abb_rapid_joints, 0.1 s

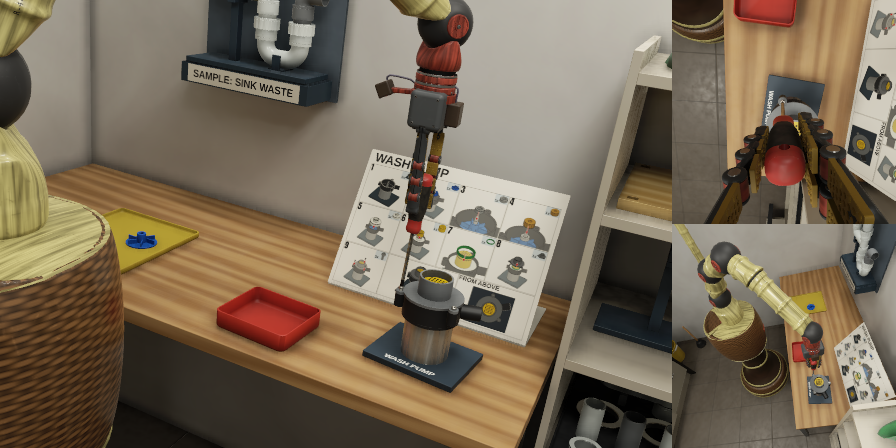R joints 47 22 27 77 0 54 41, 471 -466 296, 0 0 -100, 100 3 0, 30. Torso joints 309. Base. Camera -635 -738 666, 88 32 -36, 38 -92 11
MoveAbsJ [46.7,22.0,26.7,77.1,0.1,54.3,41.3], vmax, fine, tool0;
g_MoveTo 30.2;
Set_torso [308.8];
Set_base [0.0,0.0,0.0];

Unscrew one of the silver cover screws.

MoveAbsJ [46.6,22.0,26.9,77.3,0.1,54.1,10.6], vmax, fine, tool0;
g_MoveTo 21.0;
